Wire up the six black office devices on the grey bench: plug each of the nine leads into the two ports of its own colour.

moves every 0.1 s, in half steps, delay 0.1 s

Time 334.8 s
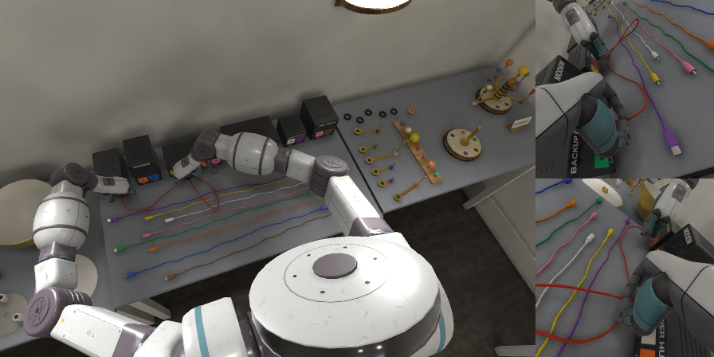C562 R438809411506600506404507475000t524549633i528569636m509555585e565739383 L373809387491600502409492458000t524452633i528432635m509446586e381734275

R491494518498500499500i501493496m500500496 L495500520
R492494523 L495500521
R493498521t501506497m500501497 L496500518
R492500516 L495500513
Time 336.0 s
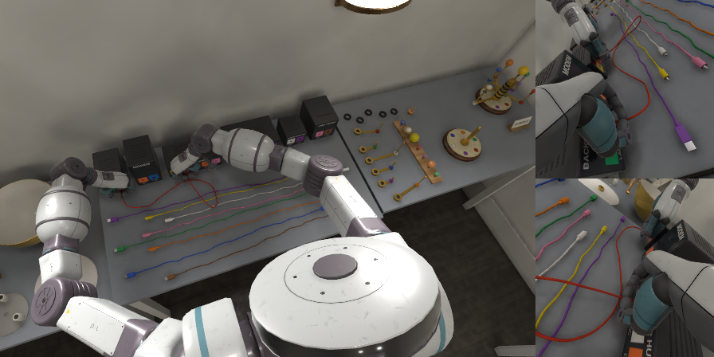C562 R436808416506600506404507474000t525549633i529568636m509556578e560737383 L372809393490600502410492458000t525452633i528432635m509446586e383734281

R495498509509498503500i500487492 L500500511508504503500
R493496513509496503500 L499500515509504503500
R493496519509496503500 L496502518508502503500t499496498i500505498
R493498525508498503500 L493502521506502502500
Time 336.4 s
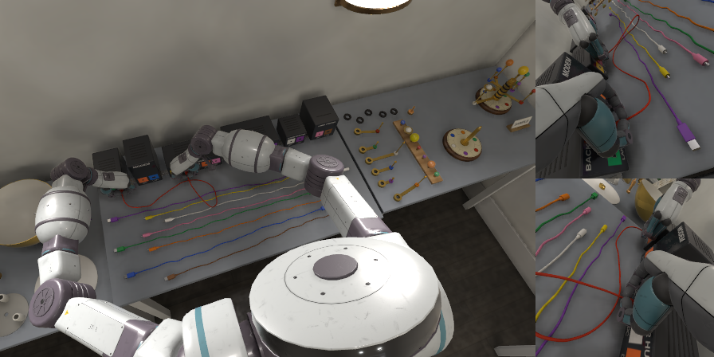C562 R435808416505599510404507473000t526549633i527568636m509556578e561738383 L372809394489599506409492460000t526453633i528432636m509446587e383734280

R492500527506500502500 L495502521t499495498i501506497m500500499
R495500521 L493500519504500501500
R495498521 Lt499494497i501507496m500500498
hold
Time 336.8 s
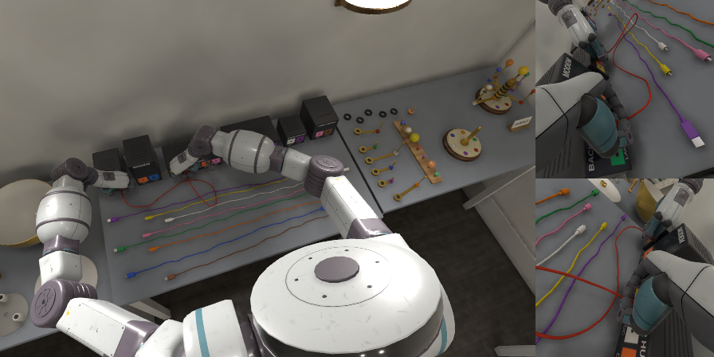C562 R435808417503599514404507472000t526549633i528568636m509556578e560738383 L371809395488599509408492460000t526453633i528432636m509446587e383734280

Lt499493497i501508496m500500498
R496498518 L495500515
R498500512e504492506 L497502509t499491496i501509495m500500498
R502500505 L499502502
